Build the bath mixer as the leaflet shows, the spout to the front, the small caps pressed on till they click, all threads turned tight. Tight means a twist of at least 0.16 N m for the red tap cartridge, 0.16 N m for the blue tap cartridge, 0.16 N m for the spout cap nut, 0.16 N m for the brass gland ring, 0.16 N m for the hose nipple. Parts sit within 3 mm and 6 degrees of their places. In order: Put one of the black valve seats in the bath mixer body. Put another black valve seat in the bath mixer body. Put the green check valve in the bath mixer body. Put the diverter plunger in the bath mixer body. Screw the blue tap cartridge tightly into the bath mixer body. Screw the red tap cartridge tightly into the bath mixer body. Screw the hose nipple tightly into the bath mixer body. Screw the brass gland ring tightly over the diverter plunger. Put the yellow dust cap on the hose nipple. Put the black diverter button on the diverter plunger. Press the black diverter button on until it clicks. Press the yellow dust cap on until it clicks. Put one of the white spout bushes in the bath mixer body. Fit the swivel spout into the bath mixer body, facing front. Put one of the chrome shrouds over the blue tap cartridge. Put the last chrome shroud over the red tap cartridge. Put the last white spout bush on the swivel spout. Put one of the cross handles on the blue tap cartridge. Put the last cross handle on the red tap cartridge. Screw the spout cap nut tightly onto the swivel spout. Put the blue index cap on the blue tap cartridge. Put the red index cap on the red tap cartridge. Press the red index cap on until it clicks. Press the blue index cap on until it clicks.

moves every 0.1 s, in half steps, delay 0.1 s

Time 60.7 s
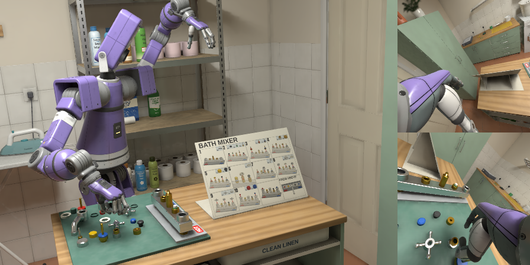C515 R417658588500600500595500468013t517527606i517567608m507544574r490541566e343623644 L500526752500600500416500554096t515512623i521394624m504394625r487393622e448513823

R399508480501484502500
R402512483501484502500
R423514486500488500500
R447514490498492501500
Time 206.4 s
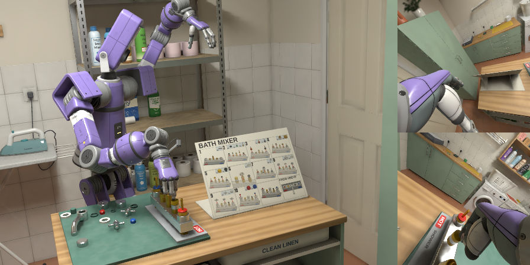C515 R470647599501600500535500406000t521544580i517548624m506544575r490540566e393622644 L501526752500600500416500554096t515512623i521394624m504394625r487393622e449513823

R496528505500500500500
R496530505
R495532508
R495534508
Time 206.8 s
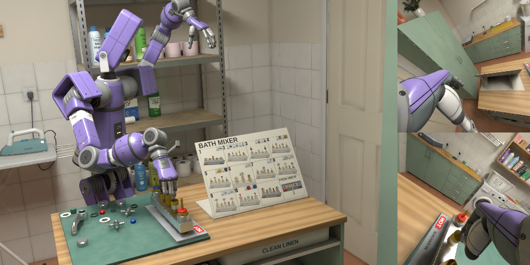C515 R470647598503600499534498406000t521544580i517547624m506544575r490540566e392623644 L501526752500600500416500554096t515512623i521394624m504394625r487393622e449513823

R495536508
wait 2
R499524506504498507500
R499514503505498509500i500502501
R501506502
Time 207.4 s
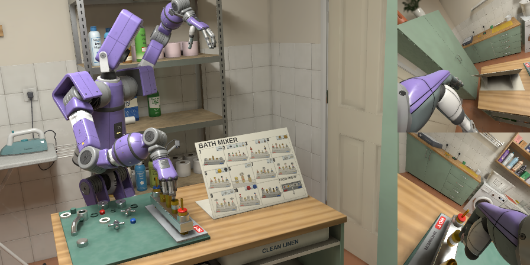C515 R470647599503600499535498406000t521544580i517547624m506544575r490540566e392623644 L501526752500600500416500554096t515512623i521394624m504394625r487393622e449514823

R503494501503500505500
R503478501
R500462500502500503500
R497456502i499500500
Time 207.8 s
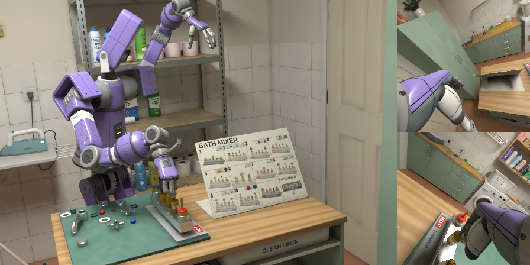C515 R471645599499600501535501406000t521544580i518548625m506544575r490540566e394622643 L501526752500600500416500554096t515512623i521394624m504394625r487393622e449514823

R496456505
R498466504501500502500
R497480502
R498490501
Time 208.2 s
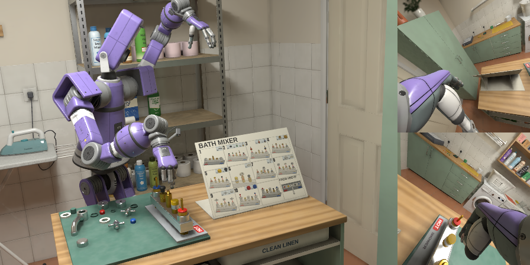C515 R470636599498600502535502406000t521544580i517548625m506544575r490540566e396619642 L501526752500600500416500554096t515512623i521394624m504394625r487393622e449514823

hold
hold
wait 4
R500504500
hold
